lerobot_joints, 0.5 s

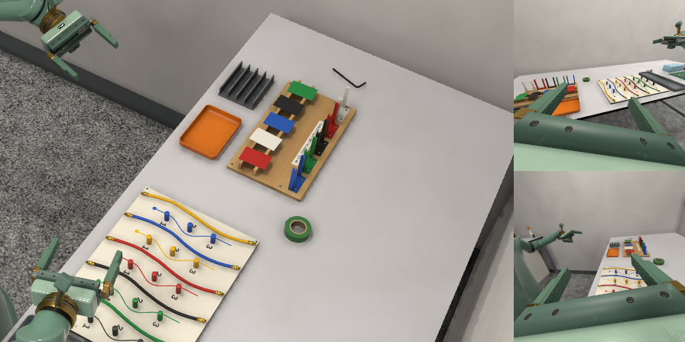R joints -21 38 70 129 -71 93 -79, 314 -371 269, 59 80 -9, 81 -58 8, 110. L joints 25 59 -13 121 136 -44 120, 490 181 205, 40 -91 -8, -89 -37 -26, 110. Torso joints 241. Camera 122 -1245 1583, 33 55 -76, 91 -39 11
{"right_j1.pos": -20.7, "right_j2.pos": 37.6, "right_j3.pos": 70.1, "right_j4.pos": 128.9, "right_j5.pos": -71.4, "right_j6.pos": 92.5, "right_j7.pos": -78.8, "right_grip.pos": 100, "left_j1.pos": 24.7, "left_j2.pos": 59.0, "left_j3.pos": -13.0, "left_j4.pos": 120.8, "left_j5.pos": 135.7, "left_j6.pos": -44.1, "left_j7.pos": 119.7, "left_grip.pos": 100, "t1.pos": 241.4}

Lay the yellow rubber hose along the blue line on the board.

{"right_j1.pos": -20.6, "right_j2.pos": 38.5, "right_j3.pos": 65.3, "right_j4.pos": 127.3, "right_j5.pos": -74.2, "right_j6.pos": 91.4, "right_j7.pos": -79.0, "right_grip.pos": 100, "left_j1.pos": 27.1, "left_j2.pos": 59.2, "left_j3.pos": -19.8, "left_j4.pos": 116.1, "left_j5.pos": 139.2, "left_j6.pos": -43.2, "left_j7.pos": 114.1, "left_grip.pos": 100, "t1.pos": 284.6}
